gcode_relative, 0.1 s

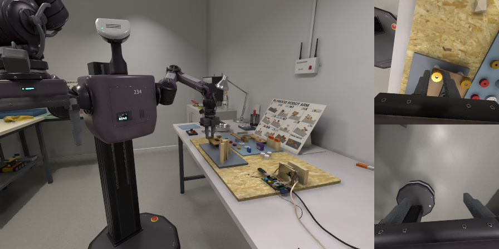R 425 -323 298, 0 0 -100, 0 -100 0, 110. L 145 488 74, 0 0 -100, 30 95 0, 28. Base. Camera 847 -339 410, -72 66 -23, 68 73 -3

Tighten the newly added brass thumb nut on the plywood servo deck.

T2 G91 G1 X0.0 Y0.0 Z0.0 A0.0 B0.0 C11.9 S27.9
